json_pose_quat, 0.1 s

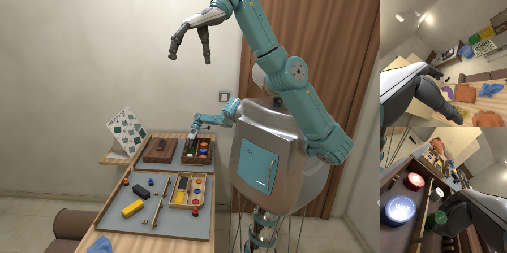R 25 -667 67, 14 -3 -99, 86 49 11, 33, tips 14 20 124, 24 68 126, 7 68 125. L 447 8 775, 19 0 -98, -98 0 -19, 96, tips 15 12 123, 21 -106 124, 4 -106 125. Base. Camera 801 566 847, -49 -78 -39, -85 53 -1
{"right": {"position": [0.025, -0.667, 0.067], "rotation": [0.069, 0.505, 0.860, 0.025], "gripper": 0.033, "thumb": [0.014, 0.020, 0.124], "index": [0.024, 0.068, 0.126], "middle": [0.007, 0.068, 0.125]}, "left": {"position": [0.447, 0.008, 0.775], "rotation": [0.068, -0.704, 0.704, -0.070], "gripper": 0.096, "thumb": [0.015, 0.012, 0.123], "index": [0.021, -0.106, 0.124], "middle": [0.004, -0.106, 0.125]}, "base": [0.000, 0.000, 0.000]}

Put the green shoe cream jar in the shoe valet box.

{"right": {"position": [0.020, -0.666, 0.064], "rotation": [0.066, 0.505, 0.860, 0.024], "gripper": 0.018, "thumb": [0.016, 0.037, 0.120], "index": [0.023, 0.061, 0.124], "middle": [0.006, 0.059, 0.122]}}
